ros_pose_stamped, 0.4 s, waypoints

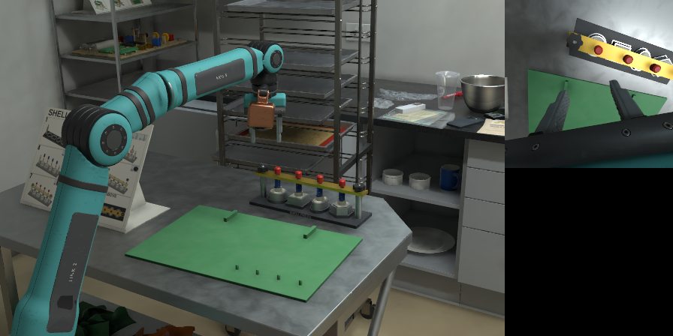R 824 202 214, 0 0 -100, 81 -59 0, 60. Camera -188 -1311 799, 50 79 -35, 84 -55 -3
pose: {position: {x: 0.8244, y: 0.2017, z: 0.2144}, orientation: {x: 0.893, y: 0.451, z: 0.000, w: 0.001}}
gripper: {position: 0.0599}

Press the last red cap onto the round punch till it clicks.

pose: {position: {x: 0.8221, y: 0.2012, z: 0.2137}, orientation: {x: 0.892, y: 0.451, z: -0.001, w: 0.000}}
